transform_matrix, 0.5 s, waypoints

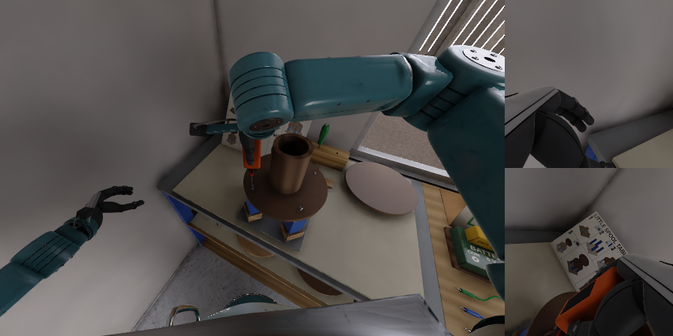R 430 -35 338, 3 1 -100, 99 -14 3, 35, tips 16 21 124, 22 71 125, 4 72 125. L 456 344 156, 58 -58 -57, -71 -71 0, 57, tips 15 -11 124, 21 -83 125, 4 -83 125. Base. Head -6 48. Camera 126 -8 621, 66 -7 -74, -10 -99 0
right matrix: 0.140 0.990 0.032 0.430 0.990 -0.141 0.009 -0.035 0.013 0.031 -0.999 0.338; gripper: 0.035; thumb: 0.016 0.021 0.124; index: 0.022 0.071 0.125; middle: 0.004 0.072 0.125
left matrix: 0.404 -0.706 0.581 0.456 -0.406 -0.708 -0.578 0.344 0.820 -0.002 -0.573 0.156; gripper: 0.057; thumb: 0.015 -0.011 0.124; index: 0.021 -0.083 0.125; middle: 0.004 -0.083 0.125
base: 0.000 0.000 0.000
head: -0.100 0.840

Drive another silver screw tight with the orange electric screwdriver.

right matrix: 0.149 0.989 0.022 0.430 0.989 -0.149 0.001 -0.035 0.004 0.022 -1.000 0.330; gripper: 0.020; thumb: 0.019 0.064 0.106; index: 0.021 0.043 0.115; middle: 0.005 0.055 0.119
left matrix: 0.404 -0.708 0.579 0.457 -0.407 -0.707 -0.579 0.344 0.819 -0.002 -0.574 0.156; thumb: 0.016 -0.010 0.124; index: 0.021 -0.082 0.125
head: -0.098 0.840
